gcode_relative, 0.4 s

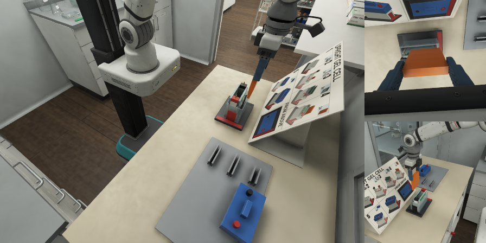R 592 -19 238, 1 -1 -100, -2 -100 1, 71. Base. Camera 619 -564 550, -33 56 -76, 86 51 0

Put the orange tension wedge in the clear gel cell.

G91 G1 X-7.4 Y13.5 Z-3.8 A0.0 B0.0 C0.0 S59.6
